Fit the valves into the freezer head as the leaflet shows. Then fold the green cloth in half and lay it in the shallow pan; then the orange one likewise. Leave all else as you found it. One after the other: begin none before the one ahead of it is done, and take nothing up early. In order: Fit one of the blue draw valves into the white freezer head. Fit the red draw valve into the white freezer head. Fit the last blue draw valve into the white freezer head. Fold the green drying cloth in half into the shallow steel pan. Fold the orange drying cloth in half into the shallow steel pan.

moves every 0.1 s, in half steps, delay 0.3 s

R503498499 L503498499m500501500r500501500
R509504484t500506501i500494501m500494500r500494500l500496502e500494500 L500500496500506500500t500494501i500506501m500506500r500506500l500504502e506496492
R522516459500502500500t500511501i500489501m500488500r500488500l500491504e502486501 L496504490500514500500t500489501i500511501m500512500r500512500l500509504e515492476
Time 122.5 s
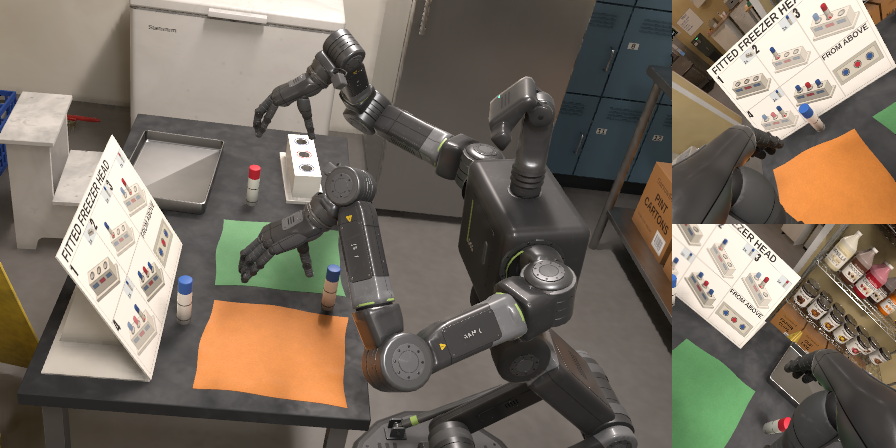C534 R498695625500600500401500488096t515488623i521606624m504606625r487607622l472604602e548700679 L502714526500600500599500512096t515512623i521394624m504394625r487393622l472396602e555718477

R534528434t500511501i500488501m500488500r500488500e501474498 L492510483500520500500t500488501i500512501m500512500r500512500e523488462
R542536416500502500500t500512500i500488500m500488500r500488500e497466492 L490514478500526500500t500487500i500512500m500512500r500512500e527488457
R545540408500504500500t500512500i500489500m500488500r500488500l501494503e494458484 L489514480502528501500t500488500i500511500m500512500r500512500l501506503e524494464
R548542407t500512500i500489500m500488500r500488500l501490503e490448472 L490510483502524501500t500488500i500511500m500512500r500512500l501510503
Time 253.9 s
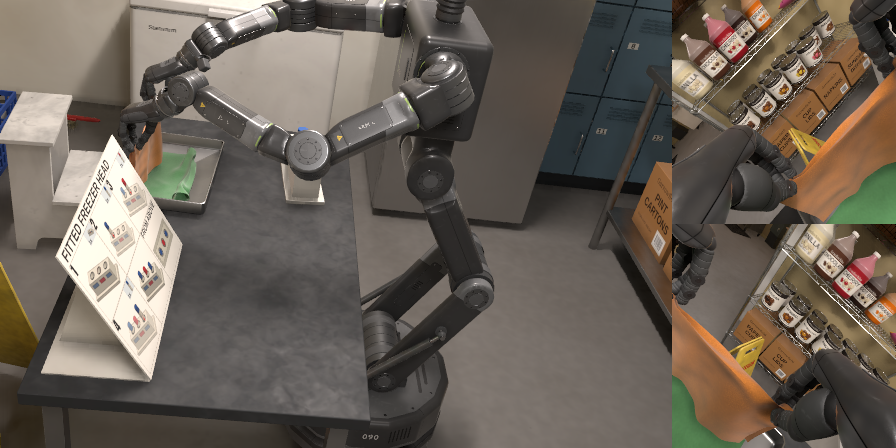C534 R415725694486599496404486477000t514537625i522551626m504553626r487547621l472549609e499669758 L414725644486599504595514473000t515459625i522443627m503446626r487453622l472451609e513696605

R552540505 L553538503
R548542505 L546540504
R545544506 L543542505499500497500
R540542504499498497500 L540544504
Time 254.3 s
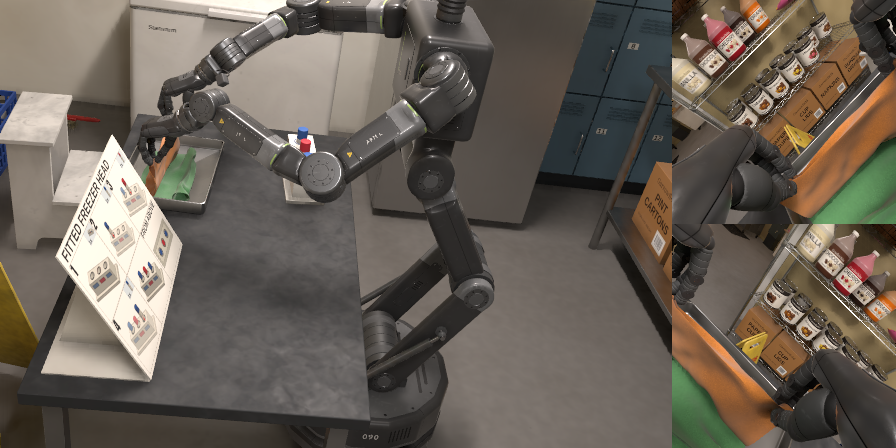C534 R426732694484599497404484478000t514537625i522551626m504553626r487547621l472549609e502674765 L425733645484599504595516473000t515459625i522443627m503446626r487453622l472451609e521705599

R538544503 L538544503499500497500
R534542501502500496500 L536544502499500497500
R533540503 L532540502499500497500
R530532502501500498500 L530532502499500497500
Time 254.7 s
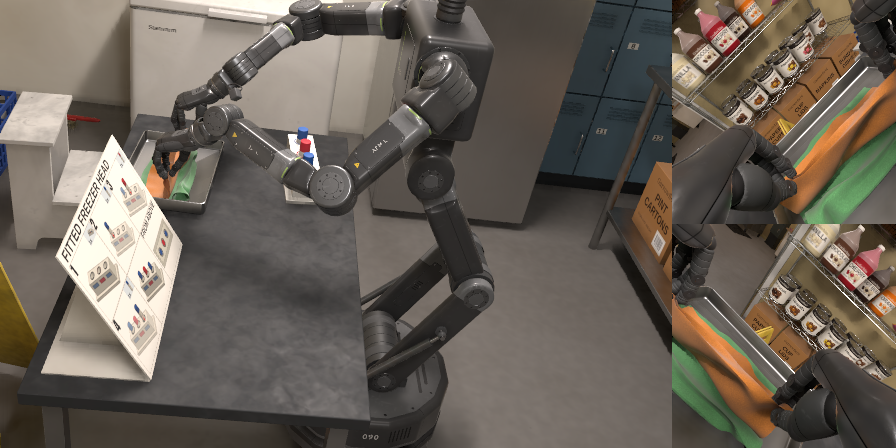C534 R434741695485599496404485477000t514537625i522551626m504553626r487547621l472549609e505679769 L433741645485599504595515474000t515459625i522443627m503446626r487453622l472451609e528711596

R528526501501500498500 L528524501
R528518501 L529518499499500497500
R528516501501500498500 L529516499
R528514501499500497500 L529514499
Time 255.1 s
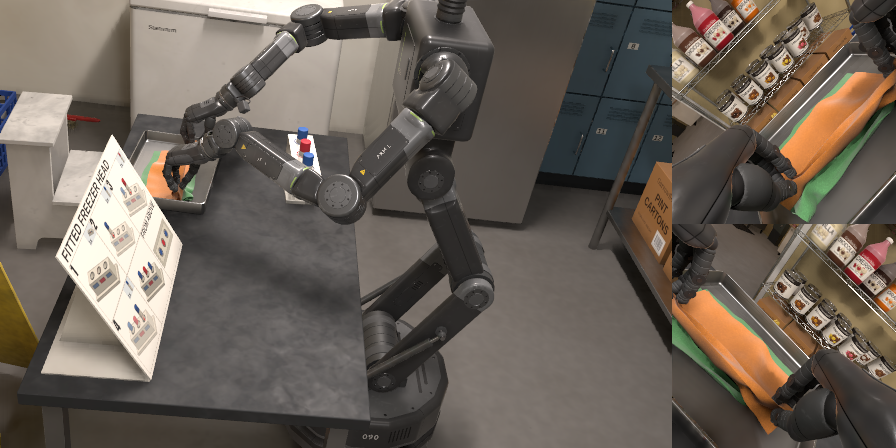C534 R440749695487599497404486477000t514537625i522551626m504553626r487547621l472549609e507683770 L439749646487599503596513474000t515459625i522443627m503446626r487453622l472451609e533715595

R526514500 L528514501501500498500
R519508501501500498500 L518508499
hold
hold
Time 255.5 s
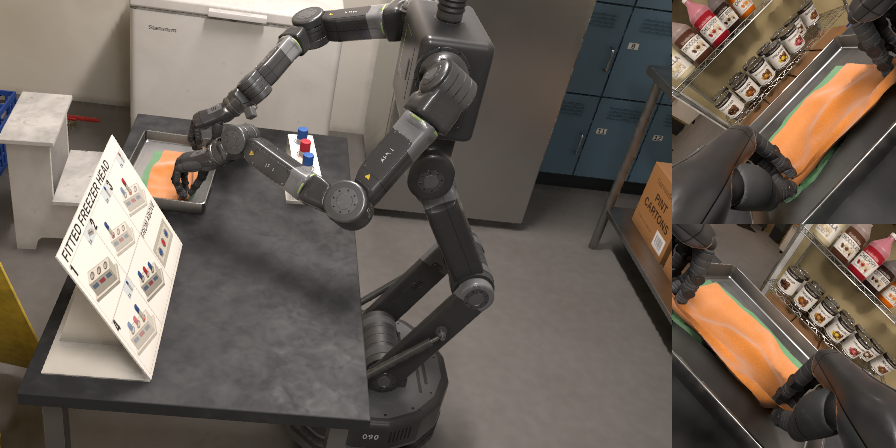C534 R445753695488599497403488478000t514537625i522551626m504553626r487547621l472549609e508685771 L444753646488599503596512473000t515459625i522443627m503446626r487453622l472451609e537717593

hold
R500496500t501508498i499494498m500497499r500501501l500501500 L500496500t500494497i499507497m501503498r500498500l500499500
R500494500t501501499i499502500m500504499r500509501l499507501 L500494500t500502499i499500498m501497499r500492500l499493501
R498492499t501493499i499512500m500511499r500514501l500516501 L498494499t500510499i499491499m501490499r500481502l500484501
R497492501t501491499i499513499m500512499r500516500l501518500 L498492499t499513500m500488500r500487500l501482500
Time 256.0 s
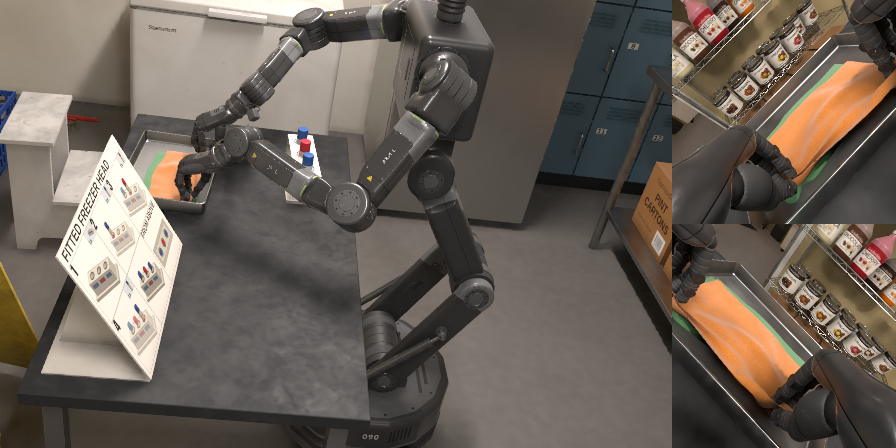C534 R447754695489599497403489477000t514537625i522551626m504553626r487547621l472549609e509686772 L446754645489599503596512474000t515459625i522443627m503446626r487453622l472451609e539718592

R498492499t501491500i500514499m500510500l501513499 L499492502t499512500i500491500m500491500l501487499
R500488500t500495500i500508499r500507499 L499488502i500496500r500495499
R500468500 L499468502t500502500i500499500
R500444500 L500444500
